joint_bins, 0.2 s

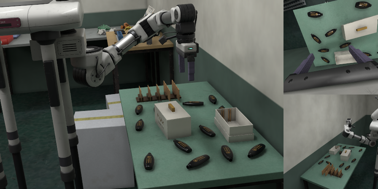R joints -37 113 68 110 61 101 96, 611 -171 317, 0 0 -100, -6 100 0, 110. Torso joints 643. Base. Camera 306 -1492 708, 9 94 -33, 99 -12 -6

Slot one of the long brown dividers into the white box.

101 120 127 141 133 126 121 162 128 128 128 128
